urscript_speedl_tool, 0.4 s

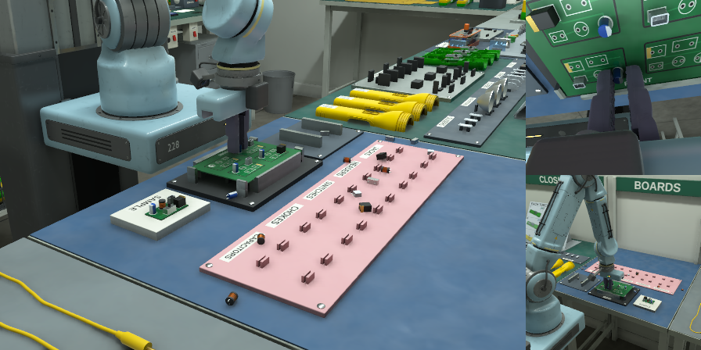R -35 282 814, 0 100 0, -54 0 -84, 11. Base. Camera 319, 0 38 92, 100 0 0

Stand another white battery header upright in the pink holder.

speedl(in_tool([0.073, -0.067, -0.049, 0.00, 0.00, 0.38]), a=5)
rq_move(201)
set_base([0.000, 0.000, 0.000])
